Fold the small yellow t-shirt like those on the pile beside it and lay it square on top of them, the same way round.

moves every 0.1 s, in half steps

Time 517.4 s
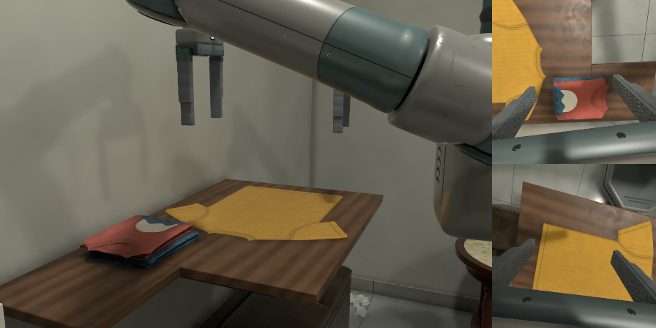C511 R566537575500600500466500406128e642500596 L477520488500600500466500406128e477466403

R502498496500500500496 L502498496500500500496
R495502488500506500500 L507504489500494500500
R487508475500514500492 L513514478500486500493
R478512461500524500500 L520522468500476500500
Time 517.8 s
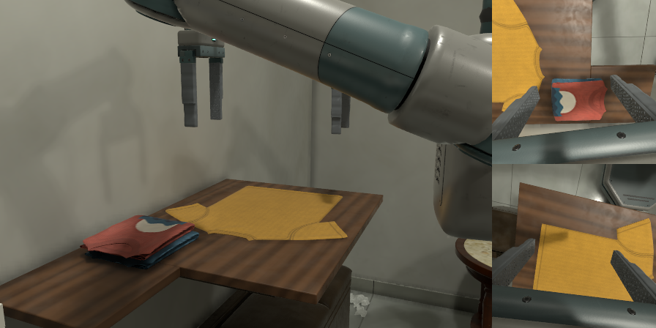C511 R565538573500600500462500407124e642499596 L478521486500600500470500404120e476466402

R472514453500528500487e473466505 L522528461500472500496
R469516450500532500500e465468505 L527530457500468500500
R468520449500534500495 L528532456500466500494
R465522446500536500500 L531534456502464499500
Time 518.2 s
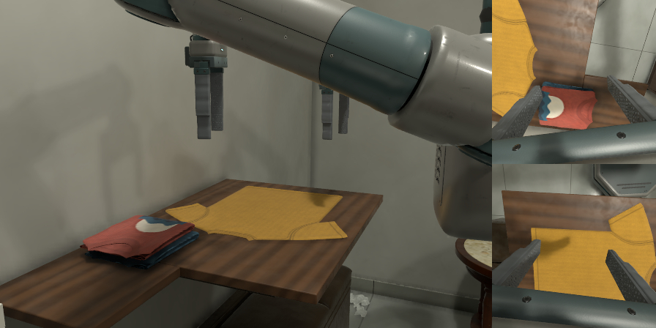C511 R560541565501600500446500416110e636493597 L482527480500600500488500401110e475466396

R464522441500536503494e450464503 L531536453502462499495
R462522438500538503500e442464502 L533538449502460499500
R459524435498540501494 L533540446500458500493
R456526432498544501500 L536542444500458500500
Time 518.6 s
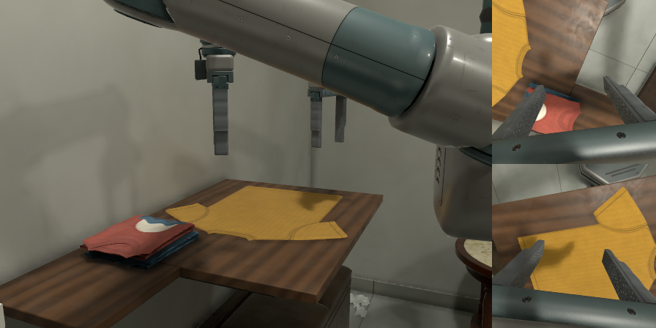C511 R553545556500600500429500430098e628487597 L487533472499600500511500401098e473467389

R454526429498546501494 L537544441499456498494
R454528426500546500500 L538546440499454498500
R453528425500548500493e408444486 L538548440499452498493e497500456
R453530425498548501500e402444483 L540548438500450500500e501502455
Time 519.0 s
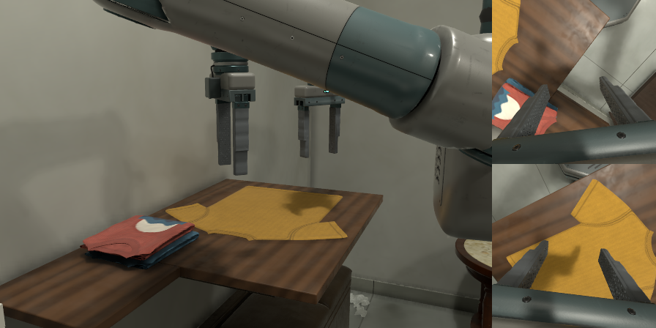C511 R545550545501600500413501451085e614478596 L493541463500600500536500407085e473468381

R453530425498550501494 L541548437502450499494e501502457
R453530425500548503500 L541548437502450499500
R453528425498548501494 L540548438500452500494
R453528428498546501500 L538546440500454500500
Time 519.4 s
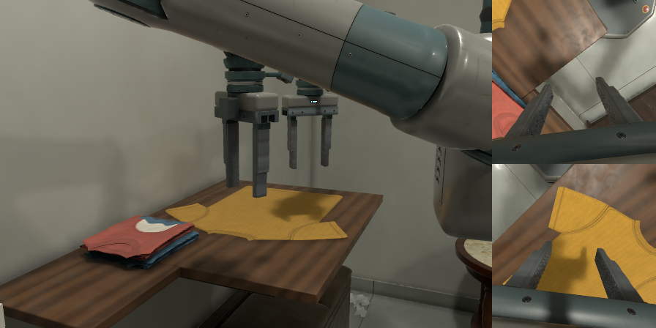C511 R537555533500600500403500476073e597470592 L499549453499600500560501420073e473468374

R455526431498546501495 L538544442499454498495
R458526434498544501500e403474459 L538542445500456497500
R459524435500542503495 L536540446502458499495
R462524438501540502500 L533538449500460500500
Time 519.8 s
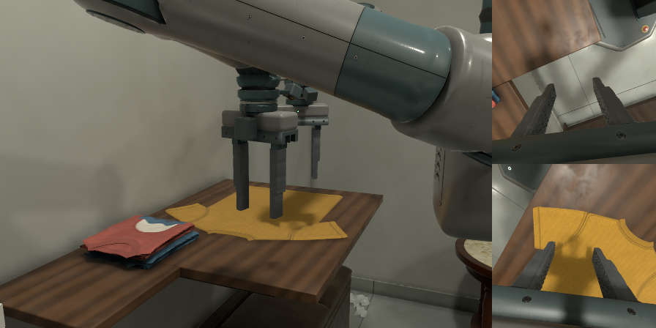C511 R530560522500600500400500501063e581465586 L505556444500600500578500438063e473470369

R463522440500538500496 L531536453500462500496
R465520446498536501500 L528534456500464500500
R468520449498534501496 L528532459500466500496e499508477
R470518452498532501500 L526532460500468500500
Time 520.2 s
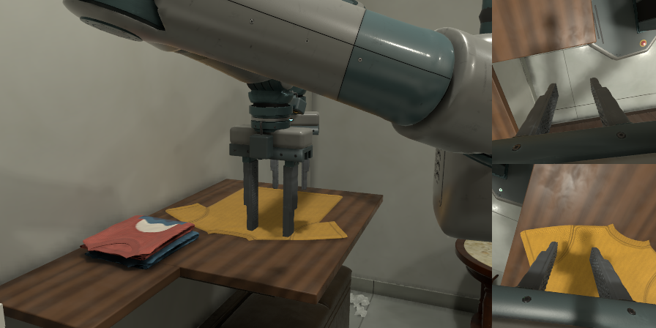C511 R524563514500600500402500521055e568463580 L509562437500600500589500455055e473472365

R470518452500530500500 L528530461500470500500
R476514462500524500500 L521524469500476500500
R485508476 L515514480
hold
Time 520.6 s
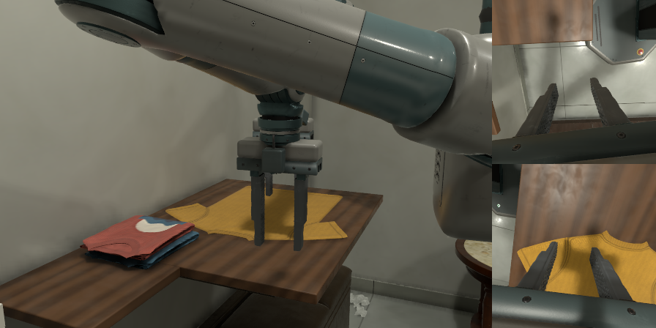C511 R520566508501600500406501533055e559463574 L512566433500600500594501466055e472473362

hold
hold
hold
hold
hold
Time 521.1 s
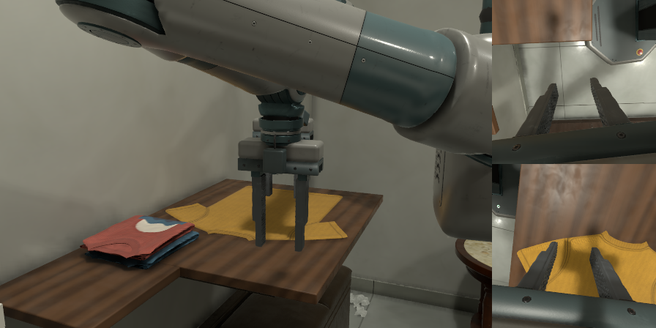C511 R520566508500600500406500533055e559463574 L512566433500600500594500467055e472473362

R503498497e499496498 L502498499
Re499496498
R504496499
hold
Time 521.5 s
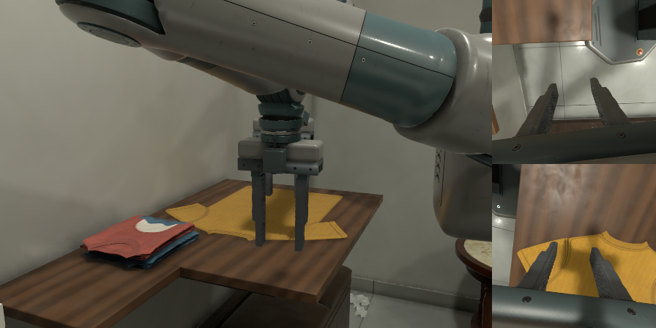C511 R520566508500600500406500533055e559462574 L512566433500600500594500467055e472473362

hold
hold
B500499500
B499494499
B498484497
